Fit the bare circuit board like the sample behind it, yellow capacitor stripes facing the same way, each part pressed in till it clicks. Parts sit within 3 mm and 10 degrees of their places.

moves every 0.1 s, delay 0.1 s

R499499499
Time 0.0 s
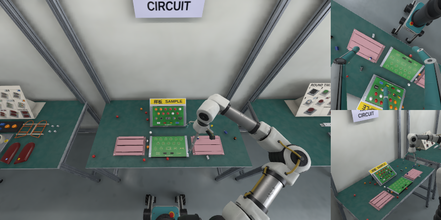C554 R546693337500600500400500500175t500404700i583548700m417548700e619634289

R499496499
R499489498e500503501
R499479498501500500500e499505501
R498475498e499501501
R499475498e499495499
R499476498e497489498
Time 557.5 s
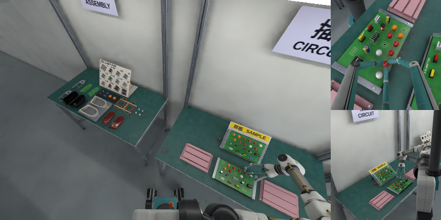C554 R647770303449586507542518589013t500487698i513504698m490506696e642660230

hold
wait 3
R493498500
R493496500
hold
R492497499
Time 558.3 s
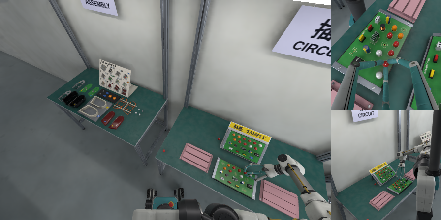C554 R646770302449586506542519589013t500487698i512505698m490506696e641660229

R492498499
R493499499
R493500500
R493502500
hold
R492503499
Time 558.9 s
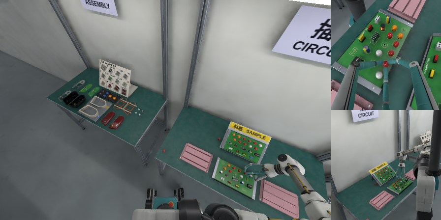C554 R646770303449586506542518589012t500487698i512505698m490506696e641660229

R492504499
hold
R492504500
hold
hold
hold
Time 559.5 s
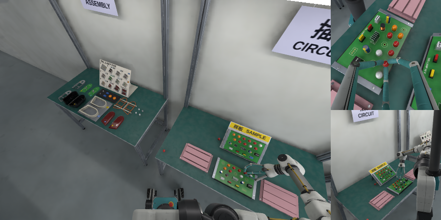C554 R647770303449586507542518589013t500487698i513504698m490506696e642660230

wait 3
R492502499
R492501499
R492499500
R492499500
R492499500
hold
hold
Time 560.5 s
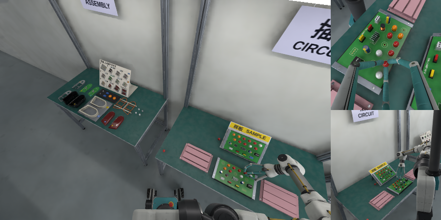C554 R646770303449586506542519589012t500487698i513505698m490506696e641660229

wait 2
R492497499
R492496499499499500500
R491496500497499497500
R489497500495500493500
R489498500495500494500
R490500499
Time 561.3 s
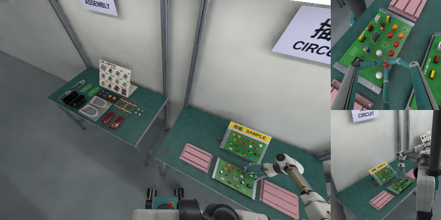C554 R646770302453588504542519589012t500487698i512505698m489507696e640659228

R492501499
R493501499
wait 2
R493501500
R492501500
hold
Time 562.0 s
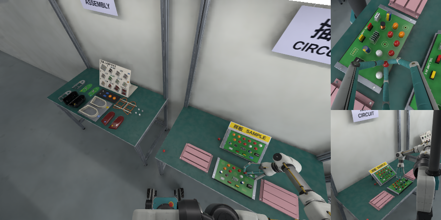C554 R646770303456590502543519588012t500488698i512505698m490507696e641659228

R491500500
R491500499
R490501499
R490501498t500531487i462478478
R491501497
Rt500531486i461479478m538477480
R492501497
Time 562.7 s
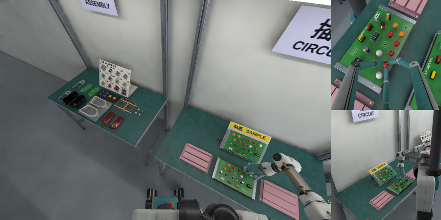C554 R646770303456590502543519588012t500488698i512505698m489507696e641659228

R493501498
R494501498
R494501499
R494501500
R493500500
R492501499
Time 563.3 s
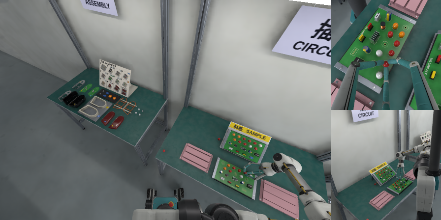C554 R646770303456590502543519588012t500488698i512505698m490507696e641659228

R492502499
R492503499
R492504499
hold
R492504499
hold
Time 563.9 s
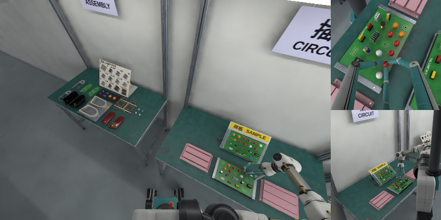C554 R646770303456590502543519588012t500488698i513505698m490507696e641659229

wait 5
R492502499
R492501499
R492499499
hold
R492499499
hold
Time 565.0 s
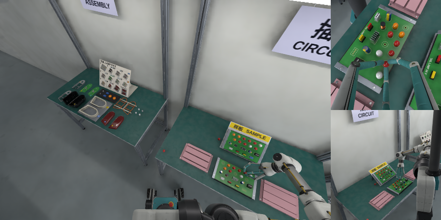C554 R646770303456590502543519588012t500488697i512506698m489507696e641659228

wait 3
R492497499
R493496499500500502500
R494498497502500507500
R495499495504500512500
R496502496504500511500t500527489i465482481m541476478
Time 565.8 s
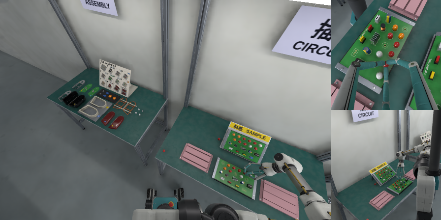C554 R645769303452588503543520588008t500493695i509502697m487508699e641659228

R496504497t500520493i471486485m535478482
R494505498t500518494i473488487m533479484
R493506498t500519493i472488486m534479483
R493507498t500520492i471487485m535478482
R493508498t500521491i469486483m537477481
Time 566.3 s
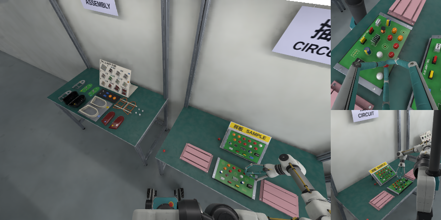C554 R646769302446584506541520589008t500494695i509501697m487509699e642659230

R493508498
R493509498t500523490i467485482m539476479
Rt500524490i466484481m540475479
Rt500525489i465483480m541475477
hold
hold
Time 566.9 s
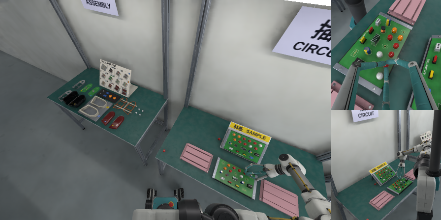C554 R647769303446584506541520589008t500494695i509501697m487509698e643659231

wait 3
R493510498
R493511498
R493512498
R493513498
hold
hold
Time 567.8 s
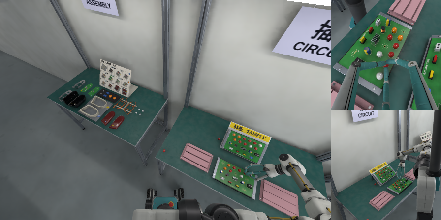C554 R648769303446584506541520589008t500493695i509501697m487509698e643659232

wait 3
R493508497
R493503497
R493499497
R493496498
R493495498
